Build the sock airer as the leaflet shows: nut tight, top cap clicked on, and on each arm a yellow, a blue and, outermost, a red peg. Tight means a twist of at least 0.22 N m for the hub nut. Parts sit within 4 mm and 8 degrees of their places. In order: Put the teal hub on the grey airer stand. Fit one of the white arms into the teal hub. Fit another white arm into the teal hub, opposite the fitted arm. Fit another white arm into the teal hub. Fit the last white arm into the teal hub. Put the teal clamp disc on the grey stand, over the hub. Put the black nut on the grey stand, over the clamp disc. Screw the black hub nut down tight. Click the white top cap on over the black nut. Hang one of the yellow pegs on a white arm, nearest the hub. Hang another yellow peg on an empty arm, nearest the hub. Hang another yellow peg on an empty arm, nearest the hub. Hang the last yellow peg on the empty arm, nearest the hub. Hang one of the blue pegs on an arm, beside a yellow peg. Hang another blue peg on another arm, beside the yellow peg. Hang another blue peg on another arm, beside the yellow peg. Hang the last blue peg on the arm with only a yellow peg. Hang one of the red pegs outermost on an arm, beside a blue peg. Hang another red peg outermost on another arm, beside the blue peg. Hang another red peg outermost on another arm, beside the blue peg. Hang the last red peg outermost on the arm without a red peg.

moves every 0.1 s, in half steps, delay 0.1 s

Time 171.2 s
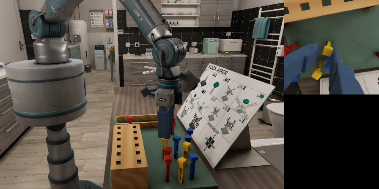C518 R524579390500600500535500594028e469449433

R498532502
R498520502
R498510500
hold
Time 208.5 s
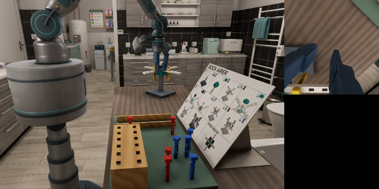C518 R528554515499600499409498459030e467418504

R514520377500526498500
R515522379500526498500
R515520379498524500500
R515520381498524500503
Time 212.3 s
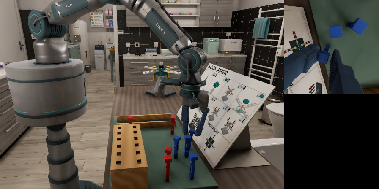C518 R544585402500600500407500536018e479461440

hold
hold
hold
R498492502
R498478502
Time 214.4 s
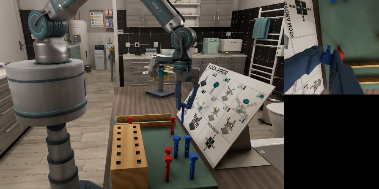C518 R540567428500600499402500521017e476437456

R480456623502480502500
R482456623502478500500
R481456621502478500500
R479456621502480502500
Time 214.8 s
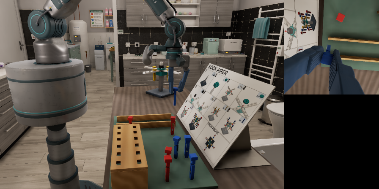C518 R537558454501600499400501506017e472425471

R479456621502480502500
R480456623502480502500
R482456623502480500500
R482456623502480500500
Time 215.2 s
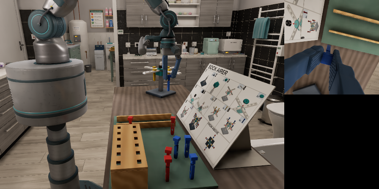C518 R533550479500600499400500492017e466416485

R480456623502478502500
R480458623502478502500
R482460623502478502500
R482464625502480500500
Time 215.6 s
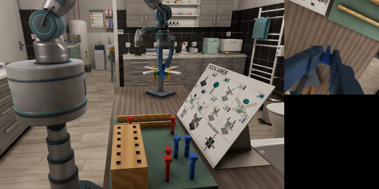C518 R529542504500600499403499476017e460411497

R482468627502480500500
R480474627502478500500
R482478629502478500500
R482484629502478500500
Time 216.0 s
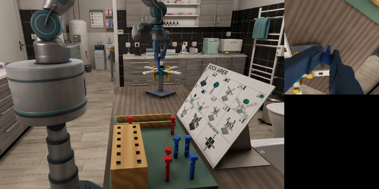C518 R525536530500600499408500462017e456409509

R482488629502478502500
R480494629502478502500
R482496629502478500500
R482498629502478500500
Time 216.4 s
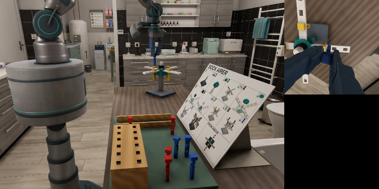C518 R522535557499600499415499448017e454412522

R482500627502478500500
R481508619502478500500
R485516605502480500500
R489526571502488500500
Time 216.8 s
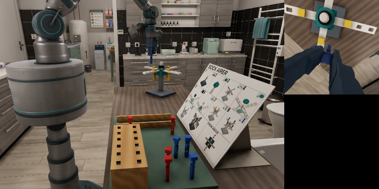C518 R518537581499600499424499435017e455419535

R496530536502494500500
R499520512
R498506500
hold
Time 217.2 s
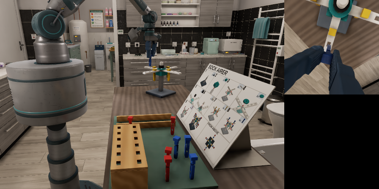C518 R518542587499600500426499433017e456423538

hold
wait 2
R500498496
R500498494
R500498494
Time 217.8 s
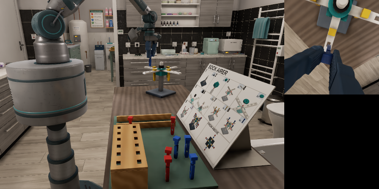C518 R518542586499600500426499433017e456423538

hold
hold
R500506498502500498500
R500516500
R500526500502500498500
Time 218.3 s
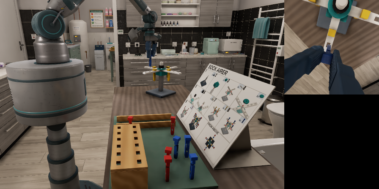C518 R518543586500600500426500433017e456423538

R500532498
R498546498
R498554498
R500550498
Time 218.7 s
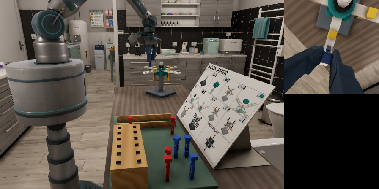C518 R518551586500600501426501433017e459428540

R500534496
R498514496
R498502496
hold
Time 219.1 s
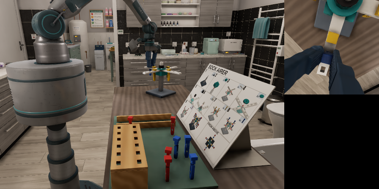C518 R518558586500600501426501433017e461430541

hold
R498498498500502500515
R498498498500502500508
hold
hold
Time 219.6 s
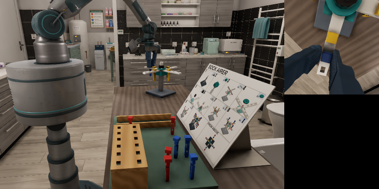C518 R518558586500600501425501434026e461430542

hold
hold
R498486498
R498470496
R498454490500502500500
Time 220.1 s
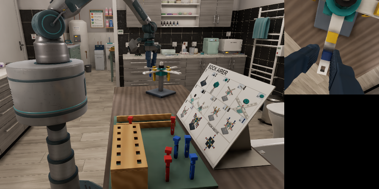C518 R518555586500600501425501434026e460429541

R499450478500506500500
R504454452500514500500
R508468418500526500500
R513480391500536500500
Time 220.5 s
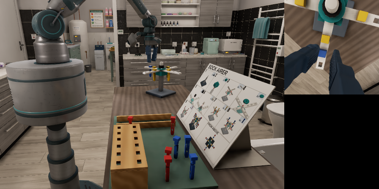C518 R519547577501600501419501442026e458421534

R515490379500542500500
R514496375500542502505
R514498373500542502500
R514498375498542500500
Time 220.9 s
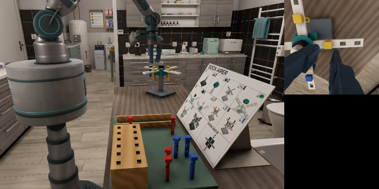C518 R522546552500600501405501469030e459416521

R512500375498542500497
R512502375498542500500
R514506375498542500500
R512508377498542500500
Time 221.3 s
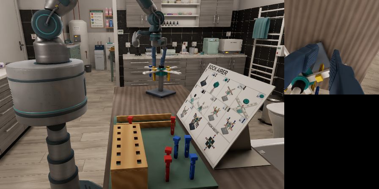C518 R525547526500600501400500499027e461413508

R512512377498542500500
R512514377498542500500
R513518379498542500500
R513520379498542500500
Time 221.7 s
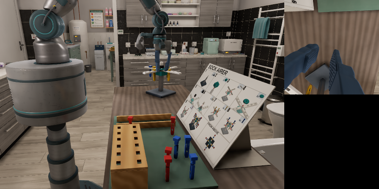C518 R529550500500600501404500530027e464415495

R513524379498540500500
R513526381498540500500
R513526381498542500500
R513526381498542500500
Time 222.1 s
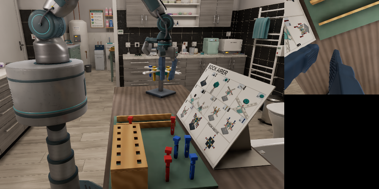C518 R532556475499600501418499557027e469420482

R513526381498540498500
R511526381498540498500
R513524381498540500500
R513526381498542500500
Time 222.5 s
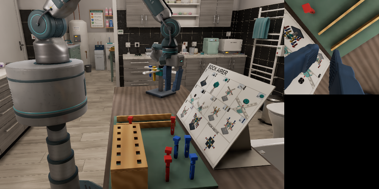C518 R535562450499600501438499578027e473427468

R513526381498542498500
R511526381498540498500
R513524381498540500500
R513526381498540500500
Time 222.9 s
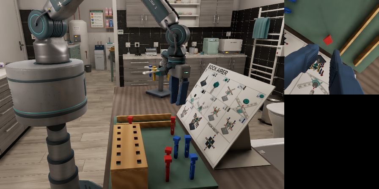C518 R538568425499600501464499593027e475437454

R513526381498540498500
R511524385498540498500
R511522391498538500500
R510520409498532500500
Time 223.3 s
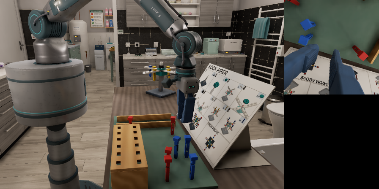C518 R541573401499600501492499600027e476451441

R507514434498522498500
R504506464498512498500
R499500486
hold
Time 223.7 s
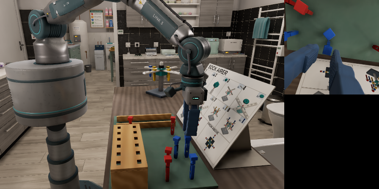C518 R542576392499600501503499600027e476459436

R498496502
hold
R498504502500498498500
R494520502500492498500
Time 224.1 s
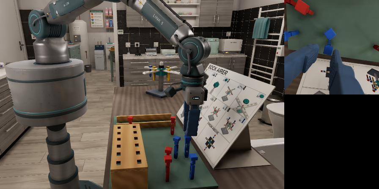C518 R542576392500600500503500600027e476459436

R492532502500492498500
R494534502
R496532502500498500500
R498518500
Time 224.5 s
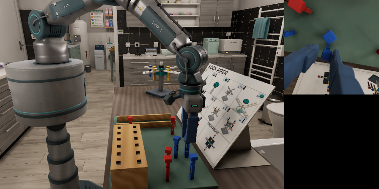C518 R542584392500600501499499600027e477463435

R496506502
hold
hold
hold
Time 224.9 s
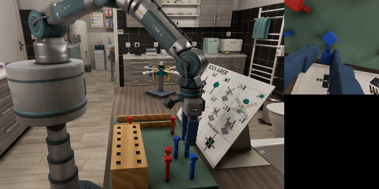C518 R541585392500600500498500600027e477464435

R498496500498500500473
hold
hold
hold
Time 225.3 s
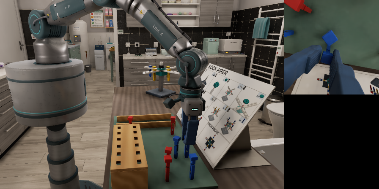C518 R542585392500600500498500600018e477464436

hold
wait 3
R498488502
R496472502
R496458502
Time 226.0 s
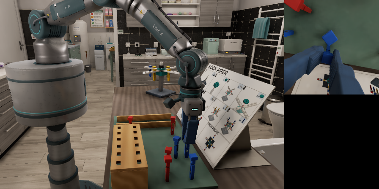C518 R542583392500600500498500600018e477462436

R496454500
R498464500
R496480502
R498492502
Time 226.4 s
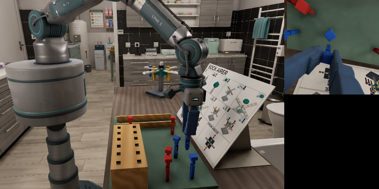C518 R542576392500600500498500600018e476457437

hold
hold
hold
hold
R494496504
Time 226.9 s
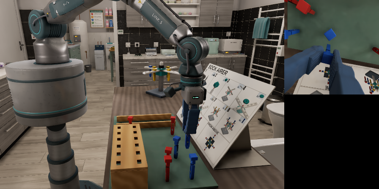C518 R542576392500600500498500600018e476457437

hold
hold
hold
R494482510
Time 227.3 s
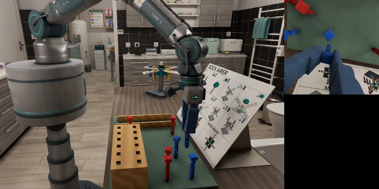C518 R541576392500600500498500600018e476457437

R493464524500498500500
R490452554500494500500
R486452583502490500500
R481456603502486500500
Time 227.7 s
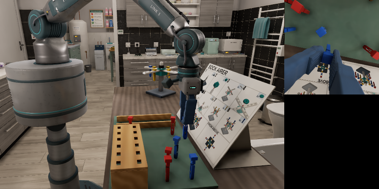C518 R540568402501600500494500600018e474446443

R479460611502484500500
R479464615500486502500
R481466617502486502500
R481466617502486502500
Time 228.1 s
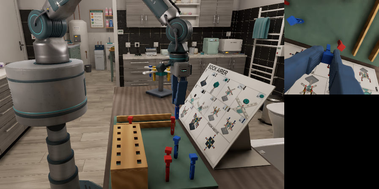C518 R536561426501600499484501599018e472431456

R479466617502484500500
R479464617502484500500
R479464617502486502500
R481464617502486502500
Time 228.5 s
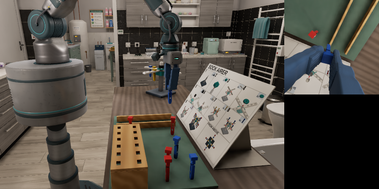C518 R532554450500600500473500596018e468421469

R481466617502486500500
R479466617502486500500
R479466617502484502500
R479468617502484502500
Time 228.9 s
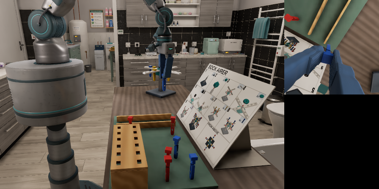C518 R528548474500600500463500593018e463414482

R481472617502484500500
R479476619502486500500
R479480619502486500500
R479484621502484502500
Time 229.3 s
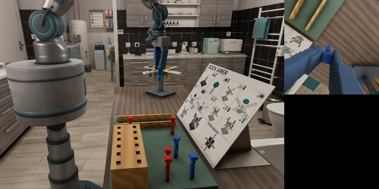C518 R524543498500600500453500588018e458409495

R481486621502484502500
R481490621502484500500
R479492621504486500500
R479496621504484500500
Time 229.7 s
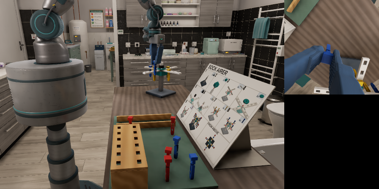C518 R521541523500600500443500582018e455409506

R481498621502484500500
R481498615502486500500
R483498603502488500500
R486498579502490500500
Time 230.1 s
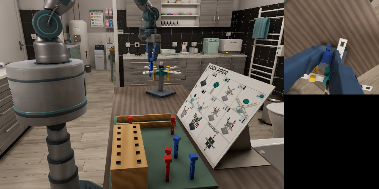C518 R517541547500600500435500576018e454411518

R490498552502492500500
R495498524
R498498506
hold
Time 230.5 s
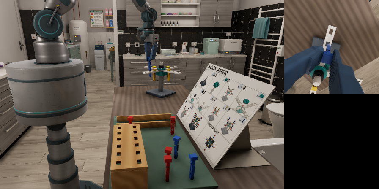C518 R516541554500600501433499574018e454412521

hold
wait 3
R500498498
hold
hold
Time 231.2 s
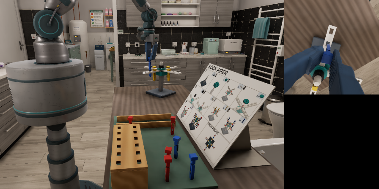C518 R516541554500600501433499574018e454412521

R498498498
hold
R498502498
R498512496
R498522496
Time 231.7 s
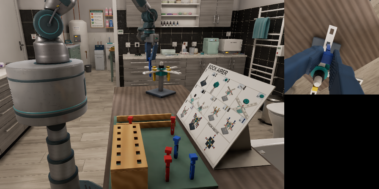C518 R516543553500600501433499574018e454412521

R498528496
R498538498
R498552498
R498556498
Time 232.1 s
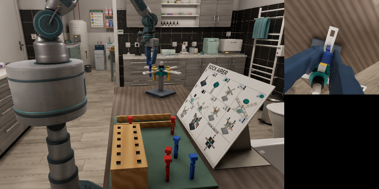C518 R516551553500600501433499574018e459416523

R498544498
R498526500
hold
hold
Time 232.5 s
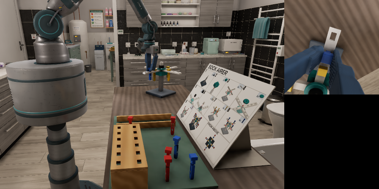C518 R516558553500600501433499574018e462420525

hold
R498498498
R498498498500500500514
R498498498500500500508
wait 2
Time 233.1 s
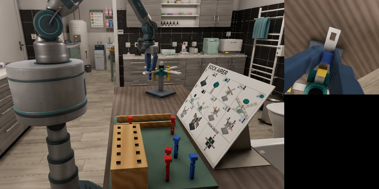C518 R516558553500600501433499574030e462420525

hold
hold
R498488500
R496470502
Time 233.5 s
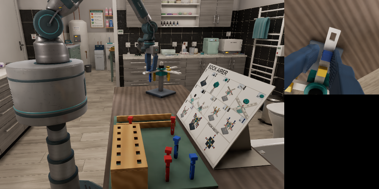C518 R516557553499600501433499574026e461420524

R496454494
R497452478
R504464450
R506484416500498500500
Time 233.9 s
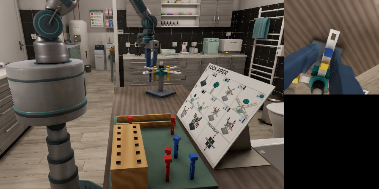C518 R516549549500600501433499574026e457414520

R509504389500496500500
R508514375500496500500
R510520371500496500505
R510520371498496500500
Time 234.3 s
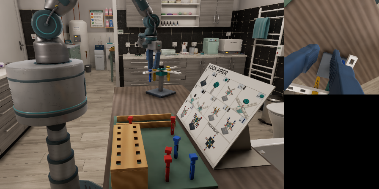C518 R518551525500600502431498572026e460413508

R510520373498494500500
R508520373
R506522372496496498497
R508522371496496498500
